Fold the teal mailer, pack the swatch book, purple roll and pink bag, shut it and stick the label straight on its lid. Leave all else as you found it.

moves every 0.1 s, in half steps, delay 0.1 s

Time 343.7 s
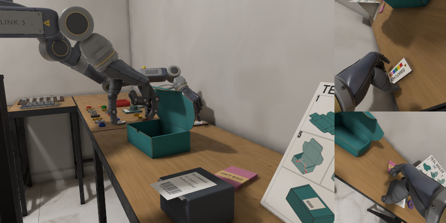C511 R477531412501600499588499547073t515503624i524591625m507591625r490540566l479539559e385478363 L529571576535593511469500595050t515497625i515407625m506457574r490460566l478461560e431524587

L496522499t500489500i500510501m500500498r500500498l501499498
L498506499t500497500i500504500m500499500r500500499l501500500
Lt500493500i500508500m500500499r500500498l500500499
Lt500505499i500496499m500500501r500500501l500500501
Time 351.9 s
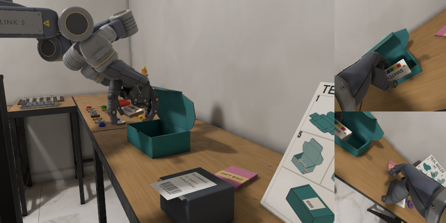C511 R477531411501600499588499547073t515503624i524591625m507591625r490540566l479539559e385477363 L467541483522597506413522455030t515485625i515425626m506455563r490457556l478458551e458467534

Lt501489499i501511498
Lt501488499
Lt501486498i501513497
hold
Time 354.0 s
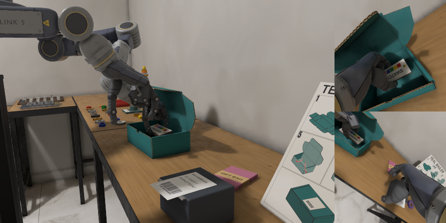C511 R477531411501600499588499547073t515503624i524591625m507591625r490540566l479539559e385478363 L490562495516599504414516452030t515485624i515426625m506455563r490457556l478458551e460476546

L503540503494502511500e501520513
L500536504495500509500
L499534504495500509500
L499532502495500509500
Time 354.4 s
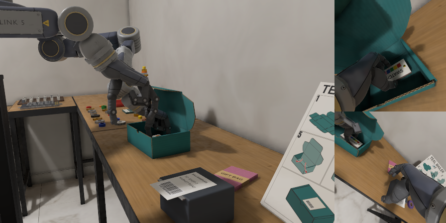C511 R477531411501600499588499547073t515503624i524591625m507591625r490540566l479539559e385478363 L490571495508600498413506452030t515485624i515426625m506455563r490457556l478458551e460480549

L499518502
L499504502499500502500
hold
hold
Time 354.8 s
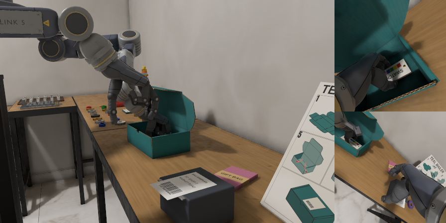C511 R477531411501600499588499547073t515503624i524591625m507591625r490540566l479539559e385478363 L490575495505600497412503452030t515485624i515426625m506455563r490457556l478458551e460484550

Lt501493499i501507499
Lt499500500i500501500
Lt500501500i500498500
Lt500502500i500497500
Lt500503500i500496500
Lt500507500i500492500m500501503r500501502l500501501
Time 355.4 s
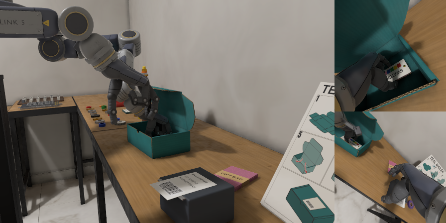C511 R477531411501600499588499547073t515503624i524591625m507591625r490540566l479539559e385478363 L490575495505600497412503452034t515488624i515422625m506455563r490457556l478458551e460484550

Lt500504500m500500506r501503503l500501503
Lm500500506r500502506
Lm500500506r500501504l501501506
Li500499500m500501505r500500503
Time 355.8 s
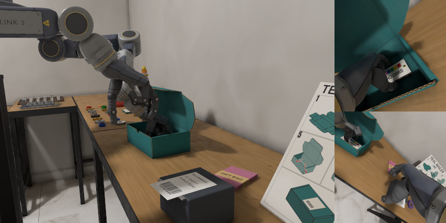C511 R477531411501600499588499547073t515503624i524591625m507591625r490540566l479539559e385478363 L490575495505600497412503452041t515492624i515415625m506456568r490460560l478459554e460484550

Lm500501504r500500502l500500503
Lr500500502l500500502
Lr500500502
Lr500500502
Lr500500502l501501501
L497486501501500496500
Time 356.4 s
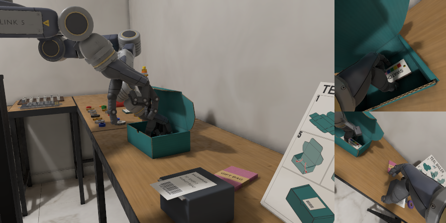C511 R477531411501600499588499547073t515503624i524591625m507591625r490540566l479539559e385478363 L490575495505600497412503452041t515492624i515415625m506457574r490460565l478460559e460484550

L497460501504500489500e500474489
L494438498508500484500e499460480
L487426495512500479500e497456473
L474424490512500479500e496462466
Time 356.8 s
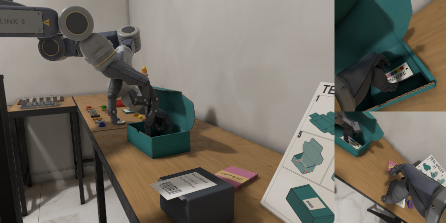C511 R477531411501600499588499547073t515503624i524591625m507591625r490540566l479539559e385477363 L490569495510599499413508452041t515492624i515415625m506457574r490460566l479461560e460478548

L458426480509500482500e495466462
L439436468506500489500e496474456
L421446461e495484451
L421456461499500502500e495490457
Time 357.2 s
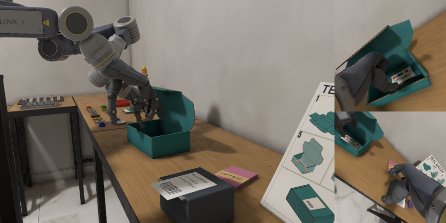C511 R477531411501600499588499547073t515503624i524591625m507591625r490540566l479539559e385477363 L482551490524597507415525454041t515492624i515415625m506457574r490460566l479461560e459471540

L435466469496500505500e495494468
L460480481e497496480
L483492494
hold
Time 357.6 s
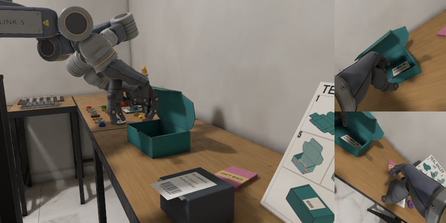C511 R477531411501600499588499547073t515503624i524591625m507591625r490540566l479539559e385477363 L468544483523597506415523453041t515492624i515415625m506457574r490460566l479461560e458469532

hold
hold
B500497504
B499489514
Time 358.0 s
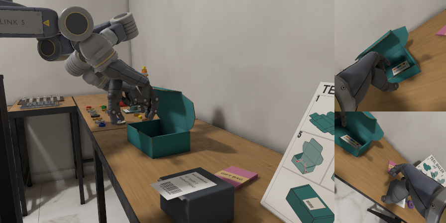C511 R477531411501600499588499547073t515503624i524591625m507591625r490540566l479539559e385477363 L468544483522597506415523453041t515492624i515415625m506457574r490460566l479461560e458469532

B497478529
B496468544
B495459555
B495452563
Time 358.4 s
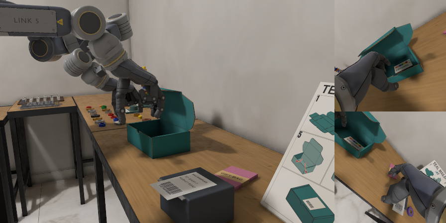C511 R481531414501600499584500554073t515503624i524591625m507591625r490540566l479539559e393477357 L466544484522597507419522446041t515492624i515415625m506457574r490460566l479461560e452469532

B495449569
B496448571
B496449569
B496453564
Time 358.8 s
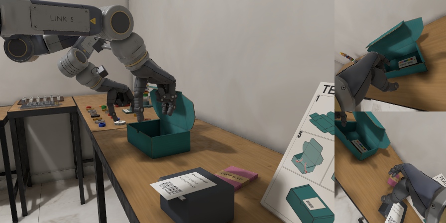C511 R491531419501600500569499572073t515503624i524591625m507591625r490540566l479539559e415477346 L461544484520597513433523429041t515492624i515415625m506457574r490460566l479461560e438469529

B496460555
B497469543
B498479529
B499490515
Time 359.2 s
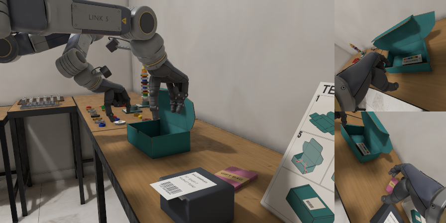C511 R498531424501600500557499582073t515503624i524591625m507591625r490540566l479539559e436477340 L458544483517597516445523420041t515492624i515415625m506457574r490460566l479461560e427469524

hold
hold
hold
hold
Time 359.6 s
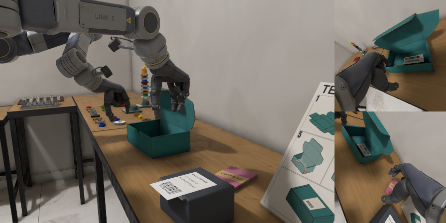C511 R498531426501600500556500583073t515503624i524591625m507591625r490540566l479539559e439477340 L457544484517597516446522419041t515492624i515415625m506457574r490460566l479461560e425469523

hold
hold
hold
hold
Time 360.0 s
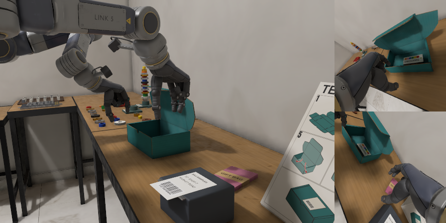C511 R498531425501600500556499583073t515503624i524591625m507591625r490540566l479539559e439477339 L457544484517597516446523419041t515492624i515415625m506457574r490460566l479461560e425469523

R505508474500512500500
R513518443500526500500
R520526418500538500500e462500475
R526532403500546500500e455492472
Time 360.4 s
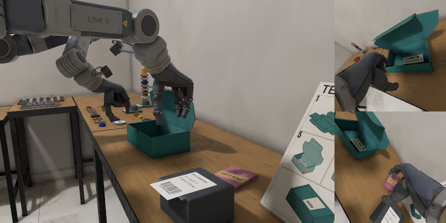C511 R501534417501600500566499575073t515503624i524591625m507591625r490540566l479539559e436478337 L457544484517597516446523419041t515492624i515415625m506457574r490460566l479461560e425469523

R529534395500550500500e456494475
R529534395500550500500e466496483
R527536395500550500500
R528536393498550499500
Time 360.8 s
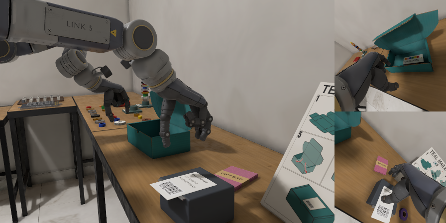C511 R508542394500600500589500545073t515503624i524591625m507591625r490540566l479539559e427477331 L457544484517597516446523419041t515492624i515415625m506457574r490460566l479461560e425469523

R527534395498550499500e484506492
R529534395500550500500e491508495
R529534395500550500500e497514497
R529534395498548499500e507514503
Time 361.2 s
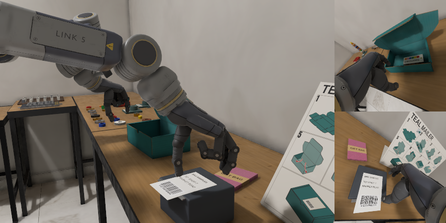C511 R514549373500600500599500513073t515503624i524591625m507591625r490540566l479539559e422479329 L457544484517597516446523419041t515492624i515415625m506457574r490460566l479461560e425468523

R528534399498548499500e513516505
R527530407500544500500e515518506
R520522426500536500500
R512516447498526499500
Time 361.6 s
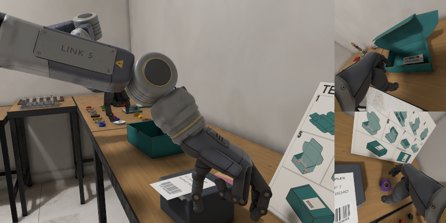C511 R522558349500600501597500474073t515503624i524591625m507591625r490540566l479539559e424482330 L457544484517597516446523419041t515492624i515415625m506457574r490460566l479461560e425469523

R504506474498514499500
R500500494
hold
R497498501
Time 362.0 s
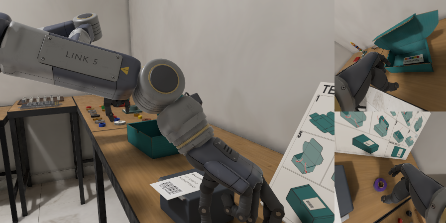C511 R523559343500600500594500465073t515503624i524591625m507591625r490540566l479539559e426484330 L457544484517597516446523419041t515492624i515415625m506457574r490460566l479461560e425469523

hold
hold
R497496503
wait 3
Rt500499500
Rt500496500i499504500m499502500r500499505l500500501
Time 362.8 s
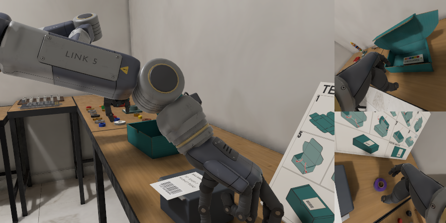C511 R523559343500600500594500466073t515503624i524591625m507591625r490540566l479539559e426484330 L457544484517597516446523419041t515492624i515415625m506457574r490460566l479461560e425469523

Rt500491500i498510500m499507500r499501525l501498514
Rt500488499i497510500m498512500r497527550l499510538
Rt500489499i498509499m498512500r498561547l494542546
Ri499505499m499508500r499558526l492564526
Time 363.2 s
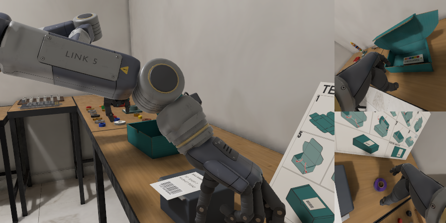C511 R523559344500600500594500466095t515492624i522602625m505601626r488553609l479541590e426484330 L457544484517597516446523419041t515492624i515415625m506457574r490460566l479461560e425469523

Rr500537504
Rr500516498l499523494
Rl500509496
Rr500503499
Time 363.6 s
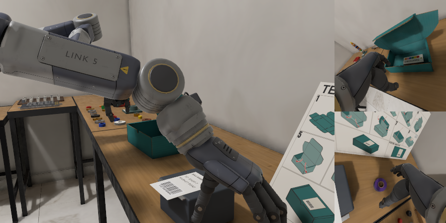C511 R523559344500600500594500466096t515488623i521606624m504606626r488605622l472601604e426484330 L457544484517597516446523419041t515492624i515415625m506457574r490460566l479461560e425469523

hold
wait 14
R506516502t500505501i500497501m500499500r500498500l500498501
R512534502t500515501i500486501m500490499r500490500l500492504
R512542502i500486501m500489500r500488500l500491504
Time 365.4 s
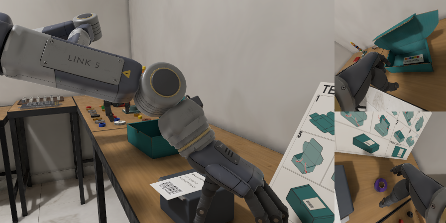C511 R524562344500600500594500466096t515491624i521603625m504605626r488605622l472600604e426485331 L457544484517597516446523419041t515492624i515415625m506457574r490460566l479461560e425469523

R509538504t500506500i500494500m500488500r500489500l500495502
R505534504t500502500i500498500m500495500r500495500l500499501
R501530503t500503500i500499500m500501500r500497500e512516507
R497530501t500502500i500498500m500498500e511516506
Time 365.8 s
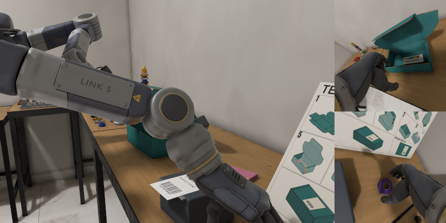C511 R526571344500600500594500466075t515502624i521592626m504592625r488593622l473592608e429492332 L457544484517597516446523419041t515492624i515415625m506457574r490460566l479461560e425469523

R498526499e506518507
R498514499e505510504
R497504501
hold
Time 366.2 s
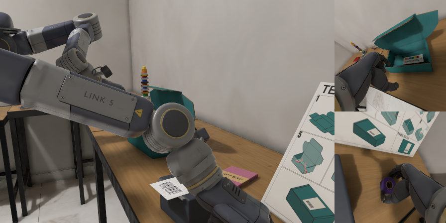C511 R526576344500600500594500466072t515503624i521591626m504591625r488591622l472593608e431494333 L457544484517597516446523419041t515492624i515415625m506457574r490460566l479461560e425469523

hold
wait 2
Rt500509500i500492500m500492500r500492500l500488501
Rt500513500i500489500m500488500r500488500l500484501
Rt500512500i500489500m500488500r500488500l500487500
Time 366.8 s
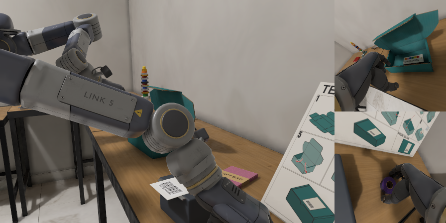C511 R526575344500600500594500466072t515504624i521590626m504590625r488591622l472592608e431494333 L457544484517597516446523419041t515492624i515415625m506457574r490460566l479461560e425469523

Rt500505500l500499500
Rt500506500m500499500r500496500l500500501
Rt501518497i500493499m500498499
Rt502529493i499487497m500494498l500499500
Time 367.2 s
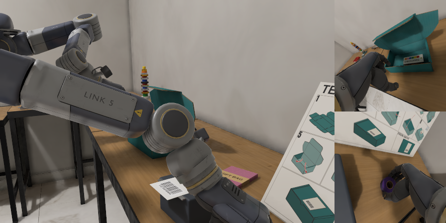C511 R526575344500600500594500466049t515514624i521579626m504578626r488577622l472579609e431494333 L457544484517597516446523419041t515492624i515415625m506457574r490460566l479461560e425469523

Ri499485497m500492498r500499500
Rt503528493i499481497m500488498r500496500l500497500
Rt503527493l500497500
Rt502526493
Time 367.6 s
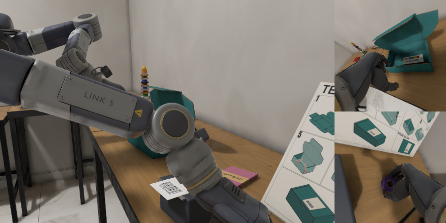C511 R526576344500600500594500466046t515519624i521580625m504580625r488575622l472577609e431494333 L457544484517597516446523419041t515492624i515415625m506457574r490460566l479461560e425469523

Rt502525494i500483497
Rt502523495i500484498m500490498
Rt501521496i500486498m500491498 Le502514505
Rt501520496 Le504536512
Ri500487498m500492498 Le503552520
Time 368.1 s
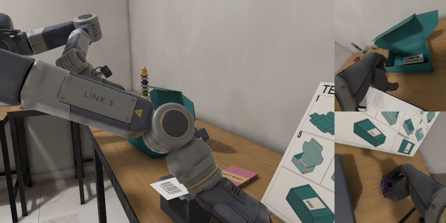C511 R526575344500600500594500466046t515518624i521579625m504579626r488573622l472575609e431494333 L457544484517597516446523419041t515492624i515415625m506457574r490460566l479461560e425470524

Rt501519496 L497500501e502558518
R497492501 L496498505500502500500e497548518
R497466501 L481496527499514502500e480506542
R497436501t501520496 L463492552498528506500e455472579
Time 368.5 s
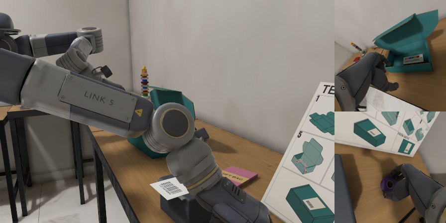C511 R526575344500600500594500466046t515517624i521579625m504579625r488573622l472575609e431494333 L457544484517597516446522419041t515492624i515415625m506457574r490460566l479461560e425481528

R492416510501498498500 L447488578496542509500e418454614
R487414523501496498500 L439488592498550512500e379448632
R478432547501494498500 L441488589498548510500e354452620
R471456566499490497500 L446490576498542510500e338480605
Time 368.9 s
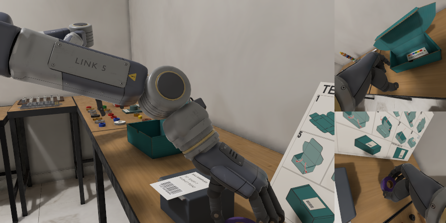C511 R525559346501600500594499467046t515518624i521579625m504579625r488573622l472575609e428484331 L447542499514599509423517438041t515492624i515415625m506457574r490460566l479461560e407473551

R470472568499490497500 L464492550500528506500e378508567
R481484540501494498500 L485496522
R495496513
R500502500 L501500498
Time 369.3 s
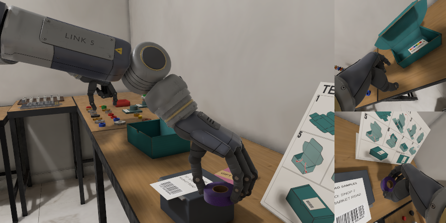C511 R520552358503600500596497473046t515518624i521579625m504579625r488573622l472575609e425479331 L439540510511599506411513456041t515492624i515415625m506457574r490460566l479461560e383471565

hold
hold
hold
R497496501
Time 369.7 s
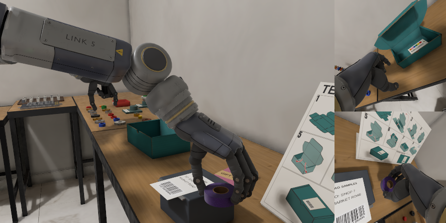C511 R520553358503600500596498473046t515518624i521579625m504579625r488573622l472575609e425480330 L439540510511599506411513456041t515492624i515415625m506457574r490460566l479461560e383471565

R497496501 L497500501
hold
hold
R487490529500496500500 L503494527499510502500e445518522
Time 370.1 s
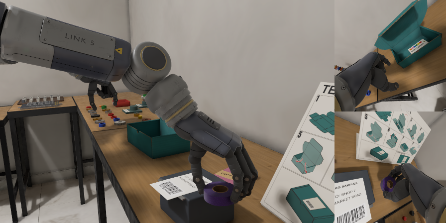C511 R520552358503600500596498473046t515518624i521579625m504579625r488573622l472575609e425479330 L439540510511599506411513455041t515492624i515415625m506457574r490460566l479461560e383471565

R473484560501490498500 L511488556498520506500e390524537
R460476588500486496500 L515484578497526507500e368526531
R455470603500486496500 L518482588497530507500e377510515
R454470611500484496500 L521480591498532506500e399488500
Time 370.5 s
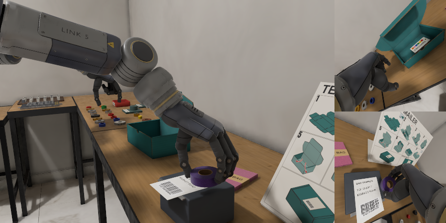C511 R514549373505600501598496480046t515518624i521579625m504579625r488573622l472575609e425477331 L442538522507600503405508469041t515492624i515415625m506457574r490460566l479461560e364475570

R454472611501484496500 L523480590498532506500
R453474606501484496500 L524478588498532506500
R452472608501484496500e536488522 L521480585498530506500
R452472608500482496500e544484530 L516484570499526504500
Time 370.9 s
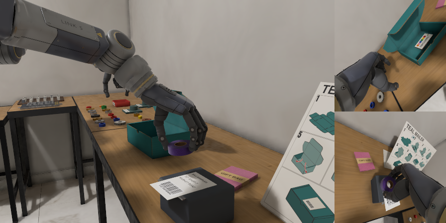C511 R503543396508600502599492492046t515518624i521579625m504579625r488573622l472575609e429475333 L447534542503600500400503492041t515492624i515415625m506457574r490460566l479461560e347472570

R452472608500482496500e550486536 L511490549499520504500
R452474608501484496500e559506542 L503494525501512503500
R452478610501484496500e568528547
R452486610501482496500e572524564 L499498497
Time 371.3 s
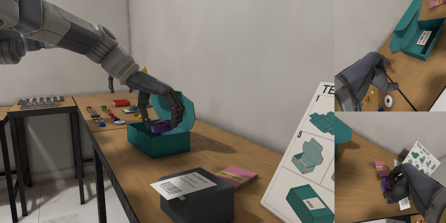C511 R493537421511599503599489505046t515518624i521579625m504579625r488573622l472575609e440473341 L449532551500600499400500504041t515492624i515415625m506457574r490460566l479461560e346476570

R450492609501482496500e572510576 L499500497500500500500
R452500610500484496500e573506590
R452506610500484496500e569512601
R452512610501484496500e559516608
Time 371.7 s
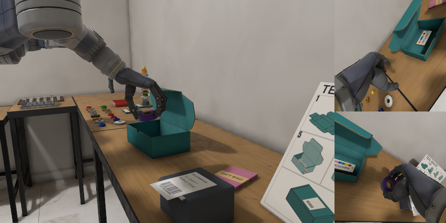C511 R482536445514599504597485518046t515518624i521579625m504579625r488573622l472575609e455476357 L449532551500600499400500504041t515492624i515415625m506457574r490460566l479461560e346476570

R452514608501484496500e550518611
R452514608501482496500e538516615
R450516609501482496500e527516621
R450516609501484496500e517518620
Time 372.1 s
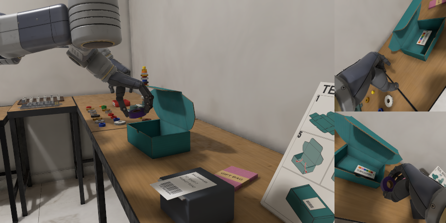C511 R472539469516598507594482530046t515518624i521579625m504579625r488573622l472575609e466480382 L449532551500600499400500504041t515492624i515415625m506457574r490460566l479461560e346476570

R451514607500484494500e508518614
R452514604500484494500e497516608
R456512599501484496500e489514596
R464510578501488498500e486512576
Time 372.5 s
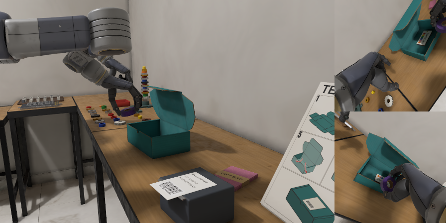C511 R461543493519598509589479541046t515518624i521579625m504579625r488573622l472575609e467483408 L449532551500600499400500504041t515492624i515415625m506457574r490460566l479461560e346475570

R473504554501492498500
R486502527503494499500
hold
hold
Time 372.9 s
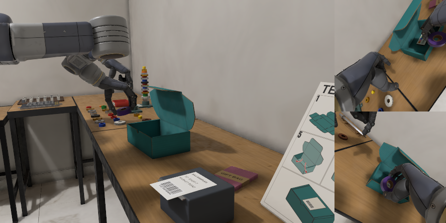C511 R457544504519598510586478546046t515518624i521579625m504579625r488573622l472575609e465485420 L449532551500600499400500504041t515492624i515415625m506457574r490460566l479461560e346476570

hold
hold
hold
R500500496 L499498497
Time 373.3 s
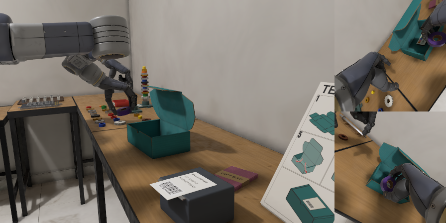C511 R457544504519598511586478546046t515518624i521579625m504579625r488573622l472575609e465485420 L449532551500600499400500504041t515492624i515415625m506457574r490460566l479461560e346476570

R502500494 L501498496
hold
L500498496
hold
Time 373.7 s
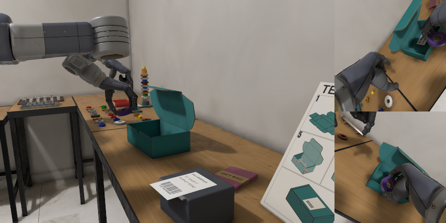C511 R457544503519598511586478546046t515518624i521579625m504579625r488573622l472575609e465486419 L449532551500600499400500504041t515492624i515415625m506457574r490460566l479461560e347476570

hold
R522512509501500498500
R547524522501500496500
R560532529502500494500e500512506
R561532532
